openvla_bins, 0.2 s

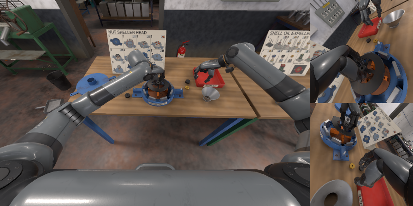R 287 -152 638, 0 58 82, -79 -50 36, 44, tips 17 16 123, 26 77 125, 6 77 124, -13 40 66. L 21 -130 642, 5 54 84, -72 60 -35, 22, tips 17 -27 123, 25 -64 125, 6 -69 126, -13 -42 57. Base. Head 0 54. Camera 551, 0 -58 -81

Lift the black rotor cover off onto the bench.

119 129 127 128 125 124 125 128 127 128 128 131 127 128 130 128 128 128 128 119 129 125 128 127 127 20 128 128 128 128 128 128 128 128 128 128 128 128 128 128 128 128 128
